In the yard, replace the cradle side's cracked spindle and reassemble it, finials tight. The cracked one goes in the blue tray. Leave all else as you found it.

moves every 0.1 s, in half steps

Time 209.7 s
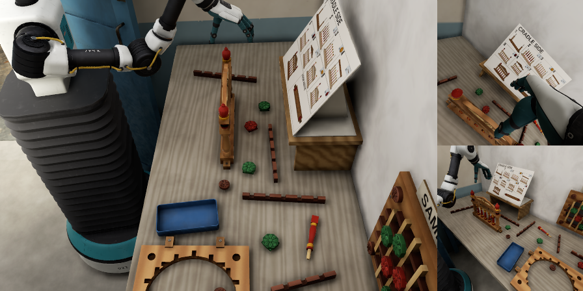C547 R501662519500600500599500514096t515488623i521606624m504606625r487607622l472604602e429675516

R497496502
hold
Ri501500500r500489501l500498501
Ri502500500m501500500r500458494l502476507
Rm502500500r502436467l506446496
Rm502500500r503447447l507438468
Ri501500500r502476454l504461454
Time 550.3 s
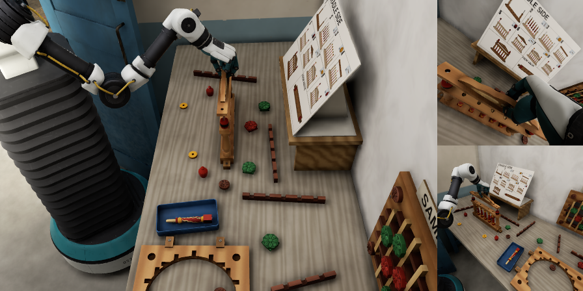C547 R495690511501600502600499495009t514532624i524556626m505556625r490543556l478542551e406684488

hold
hold
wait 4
R497494502497500500500
R497494502497498500500
R497494502499498498500
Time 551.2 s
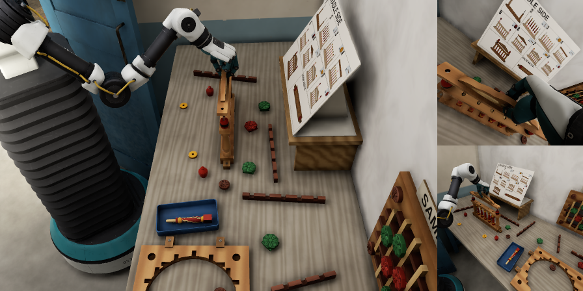C547 R495690511501600501600499496009t514532624i524556626m505556625r490543556l478542551e406684489

R497494502499498498500
R496494501499498498500
hold
hold
hold
Ri499492497m500489494
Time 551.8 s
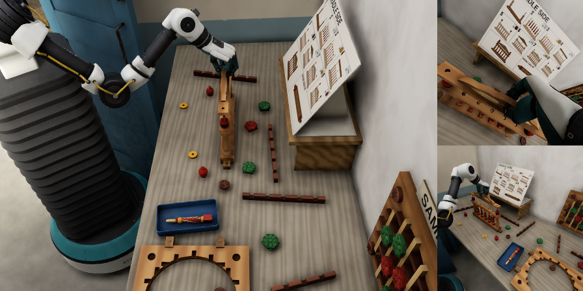C547 R495690511502600501600498497009t514532624i524556626m505556625r490543556l478542551e406685489

hold
hold
R498498501
R498500501
R496502501
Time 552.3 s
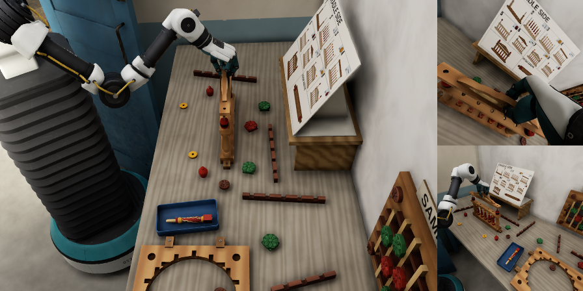C547 R495690511502600501600498497009t514532624i524556626m506556625r490543556l478542551e406685489

R496502501
R496502501
R498504501
R498506501
R497496500
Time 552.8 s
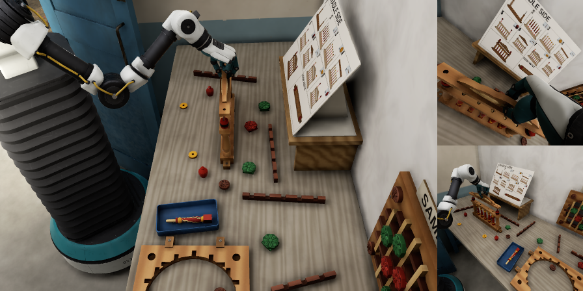C547 R495691511502600501600498497008t514532624i524556625m506556625r490543556l478542551e406685489

hold
R498496501
hold
hold
hold
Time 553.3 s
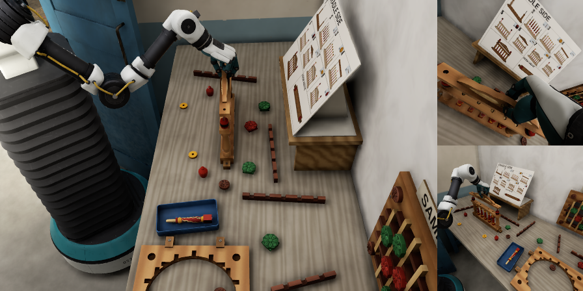C547 R495691511502600501600498497008t514532624i524556625m506556625r490543556l478542551e406685489

R496492501
R496488501i498494497m499488493
R497488500499502498500
R497490500
R497492502500504497500
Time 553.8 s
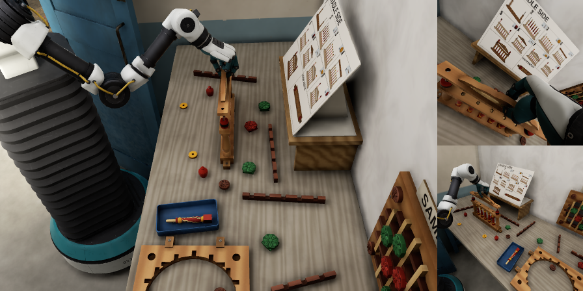C547 R495690511502600500600498496009t515532624i524556625m507556624r490543556l478542551e406685489

R497492502
hold
hold
hold
hold
hold
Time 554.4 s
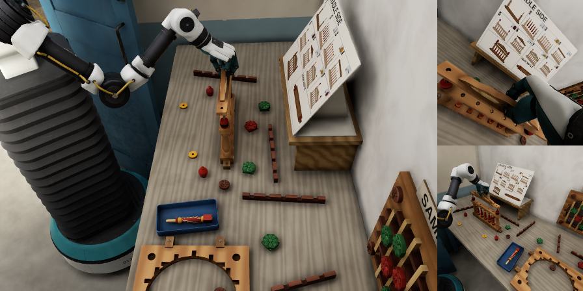C547 R495690511503600501600497495009t515532624i524556625m507556624r490543556l478542551e406685489

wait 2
R497494500501500502500
R497496500500498503500
R498496501500496503500
R498496501498496504500
R498494501499496506500
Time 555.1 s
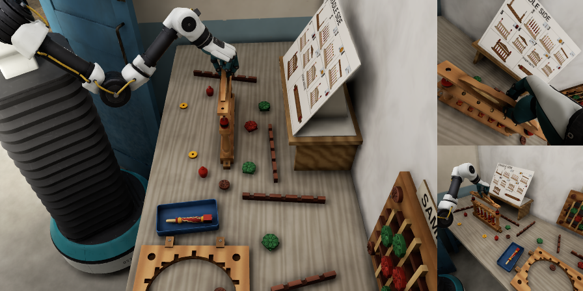C547 R495690511500600500600500497009t515532624i524556625m507556624r490543556l478542551e407684489

hold
hold
hold
hold
hold
hold
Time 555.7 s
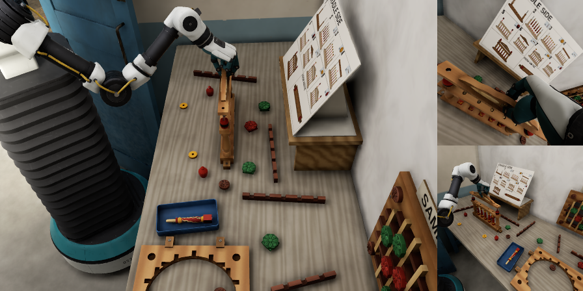C547 R495690511499600500600501498009t515532624i524556625m507556624r490543556l478542551e407683489

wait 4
R496498501t501521492i499494498
R497502502
R498504501
R498502501
R497502500
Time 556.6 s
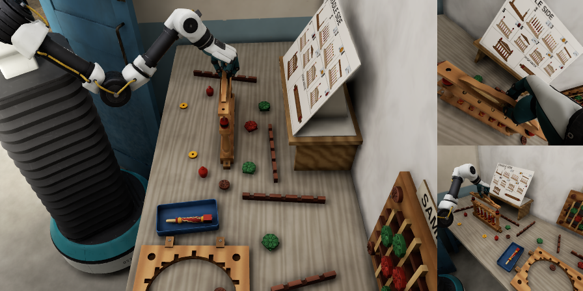C547 R496691511499600500600501498009t515533624i524557625m507556624r490543556l478542551e407684489

R496502501
R496504501
R497504502
R498504501
hold
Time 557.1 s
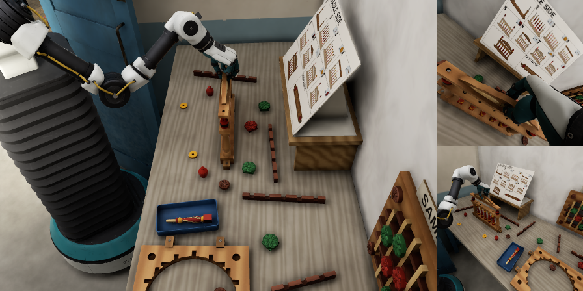C547 R496693511499600500600501498009t515533624i524557625m507556624r490543556l478542551e406685489

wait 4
R496494501
R496496501
R496498501500500497500
R496500501
R496504501
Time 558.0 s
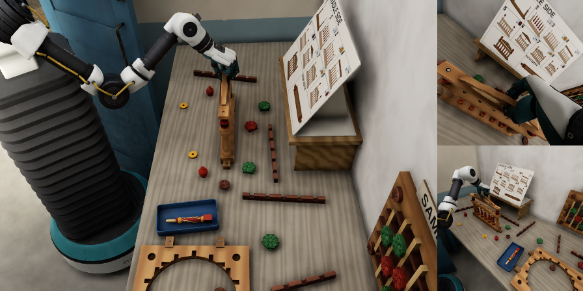C547 R495694511500600501600500498009t515533624i524557625m507556624r490543556l478542551e405685488

R496506501
R496508501
R497508502
R498496501500500500500
hold
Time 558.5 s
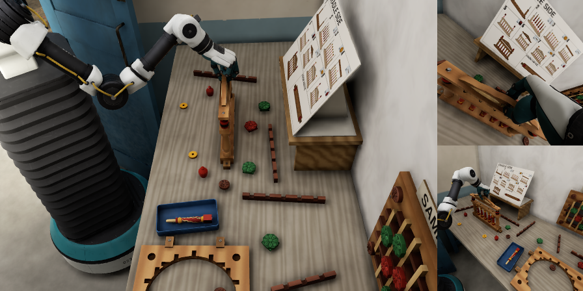C547 R495695511500600501600500498009t515533624i524557625m507556624r490543556l478542551e405686488

hold
hold
hold
hold
hold
R498496501
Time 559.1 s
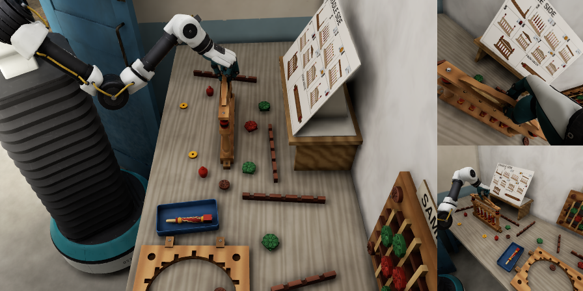C547 R495695511500600501600500498009t515533624i524557625m507556624r490543556l478542551e405686488

R501498502
R498498501
R494496499
R492496499
R491496502
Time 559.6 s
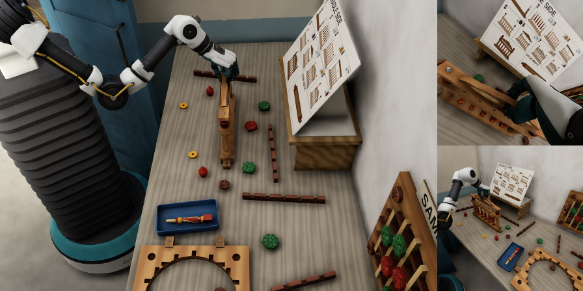C547 R495696511500600501600500498009t515533624i524557625m507556624r490543556l478542551e404686488

hold
R498496504m499487493
hold
R500494503
R498494501
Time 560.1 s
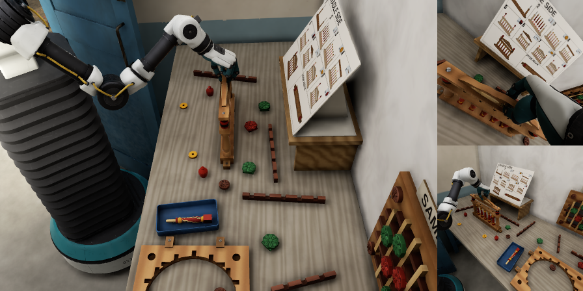C547 R495696511500600501600500498009t515533624i524557625m508556624r490543556l478542551e404686488

hold
R496496501
hold
hold
hold
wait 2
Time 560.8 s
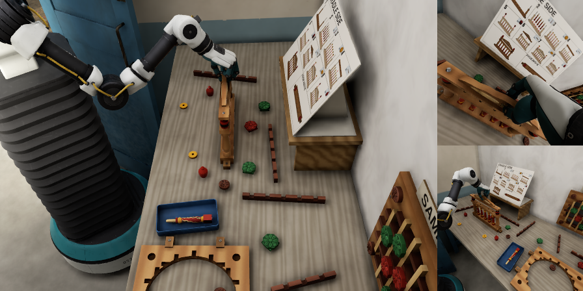C547 R495696511500600501600500498009t515533624i524557625m508556624r490543556l478542551e404686488

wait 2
R496500501
R496504501
R498506501
R498506501
R496506501t502521493m497487493
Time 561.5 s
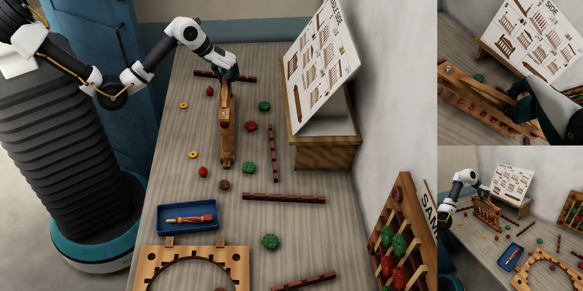C547 R495698511500600501600500498009t515533624i524557625m508556624r490543556l478542551e404687488

R496504501
R496504501
R497502500502500499500
Rm500488494
hold
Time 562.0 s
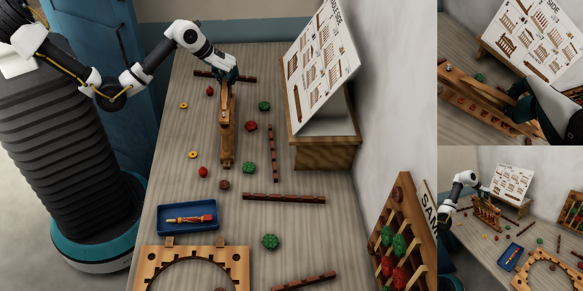C547 R495699511501600501600499498009t515533624i524557625m505556624r490543556l478542551e403687487

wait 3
R497498502t501511497i499496499m499493497
Rt499500500i500499500m500499500
Rt500498500i500502500m500502500
Rt500496500i500504500m500504500
Rt500491500i501512500m500512500r500499502l500499501
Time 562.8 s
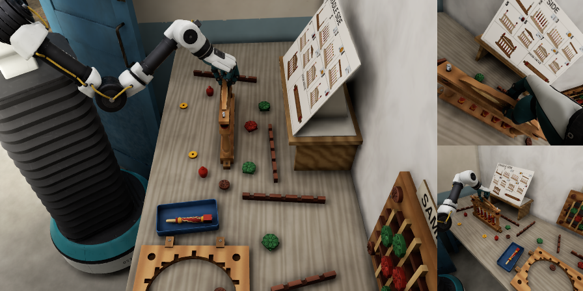C547 R495699511501600501600500498013t515530624i524559625m506559625r490543556l478542551e403687487

Rt500491500i500512500m500513500r501496504l501497503
Rt500496500i500508500m500509501r500499505l500499504
Ri499502500m500503501r500499503l501499503
Rr500500506l501500506
Rm500499500
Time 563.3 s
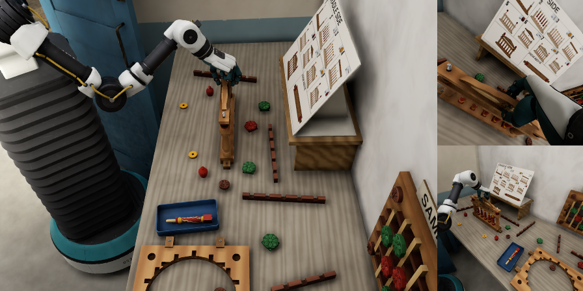C547 R495700511500600501600500498031t515524624i524569626m506570626r490541561l478539555e403687487

R497486500r500499505
R497470500r500500502
R498450501500500500500
R498434501
R498430501
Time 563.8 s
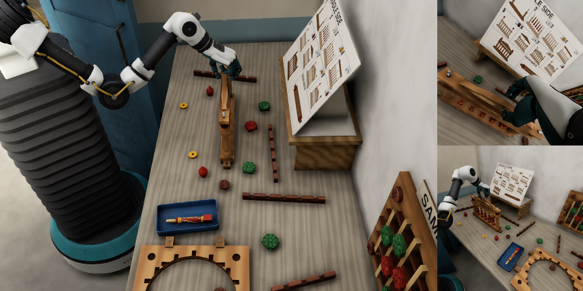C547 R495691511500600502600500498030t515524624i524569626m506570625r490540566l479539559e406685488

R496440501
R496460501
hold
hold
hold
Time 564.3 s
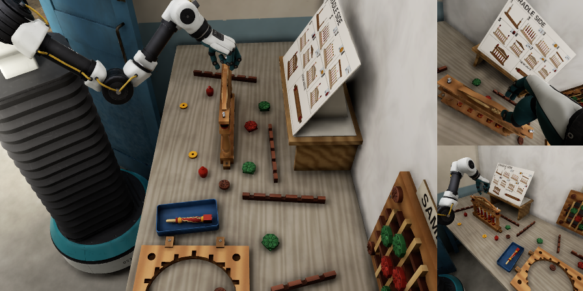C547 R495683511500600501600500498030t515524624i524569626m506570625r490540566l479539559e410682489

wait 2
Rt500496501i499506501m500496498
Rt500485502i497518502m499483486
Rt500473500i496529500m499477469
Rt501469498i495529497m500480459
Rt501477497i494519496m501492467
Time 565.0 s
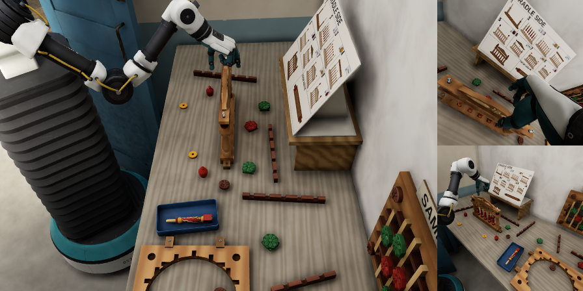C547 R495683511500600501600500498056t515500625i520597626m505546596r490540566l479539559e409682489

Rm501499481
Rt500496499i497503499m500499491
hold
hold
hold
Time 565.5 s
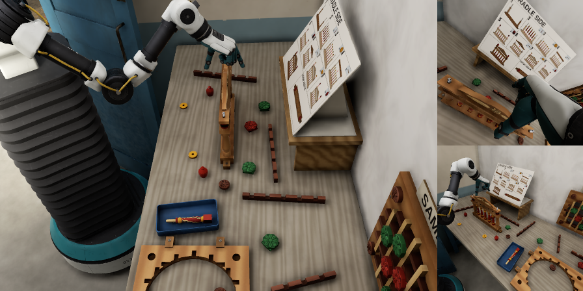C547 R495683511500600501600500498072t515488623i515606624m506543575r490540566l479539559e409682489

R489500506500494500500t500505502i500495502
R481506512500488500500t500512502i500489502
R469514519500478500500t500511501i500489501
R459520525500472500500t500511500i500487497
R451526528500466500500t500509495i500489491
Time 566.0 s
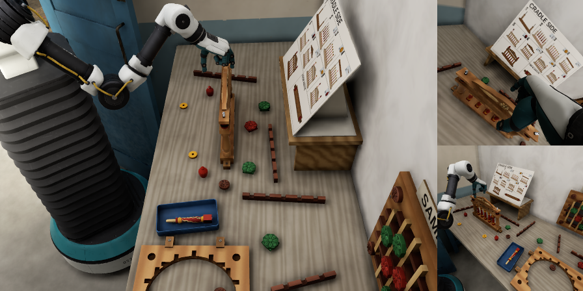C547 R489687515500600501599500514050t516501625i515590624m506543575r490540566l479539559e406685487

R449530532500464500500t500510490i501486483
R447532534500462500500t500512483i501489485
R447534536500462500500t500509486i500497493
R447536536500462500500t500504492i500498498
R447538536500462500500t499500500i500500499m500500499
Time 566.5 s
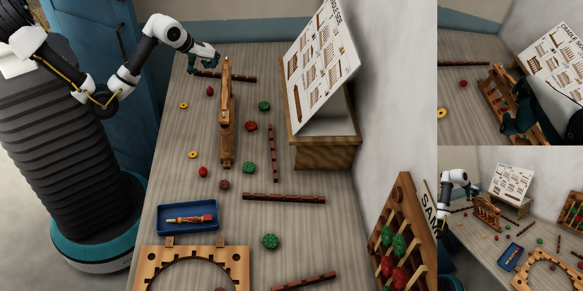C547 R476697524500600501588500547030t516515608i516578609m506543575r490540566l479539559e396692484

R447540536500462500500t500504501i501495497m500500498r500500499l500500499
R448544538500462500500t500502499i500499500m500500499r499500500l500499500
R450552539500462500500t501508497i501495499m500500498r500500498l500500499
R451558541500462500500t500499499i500499500m500500501r500500501l500500501
R452568543500462500500t501505498i501494498m500500498r500500499l500500499
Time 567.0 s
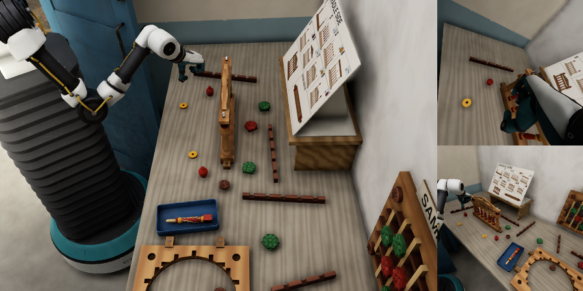C547 R463711533500600500567500574024t516520607i517573607m506543573r490540565l479539559e385698486

R456572542500462500500t500497500i499503501m500500501r500500501l500500501
R463576537500464500500
R467576533500462500500
R474574528500462500500
R477574526500464500500
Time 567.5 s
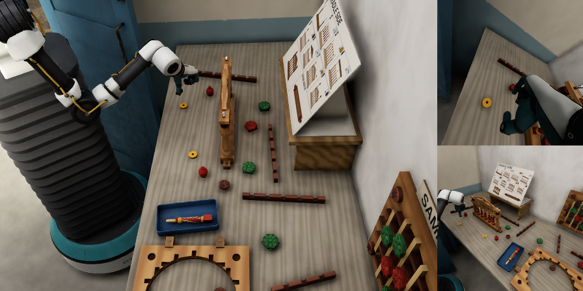C547 R455731542500600500539500592027t516518607i516576608m506543574r490540566l478539560e377701490

R479574524500464500500
R480572523500464500500
R485564520500468500500
R488554514500474500500
R493542508502484499500
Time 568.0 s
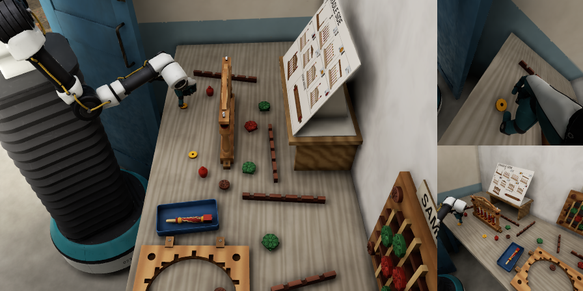C547 R451749547500600500512500599027t516518607i516576608m506543574r490540566l478539560e377700493

R497530502
R497516500500500500500
hold
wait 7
R498498501
hold
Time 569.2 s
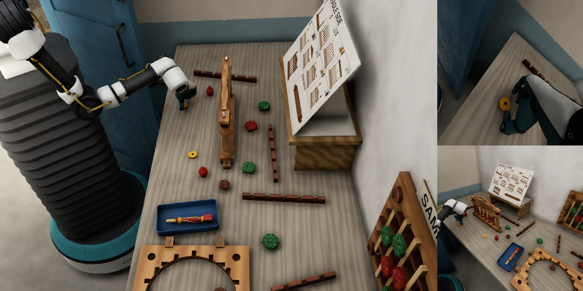C547 R451752547500600500511500599027t516518607i516576608m506543574r490540566l478539560e377700493

hold
hold
R496510501
R494524499
R494532499
R496526501
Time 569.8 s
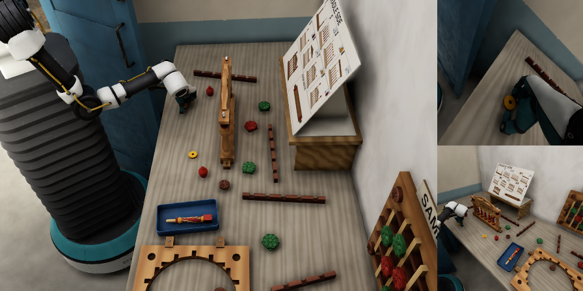C547 R450757546500600500511500599027t516518607i516576608m506543574r490540566l478539560e377700494

R498514501
hold
hold
Rt501506500i501496501
hold
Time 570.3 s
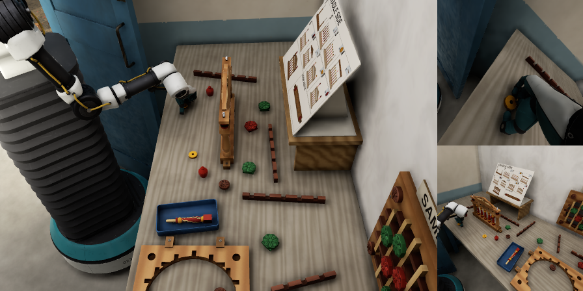C547 R450758547500600500511500599024t516520607i517574607m506543574r490540566l478539560e377700494

Ri501495501
Ri500495501
R496504498i500495501
Ri500495501
Rt499496500i500495501
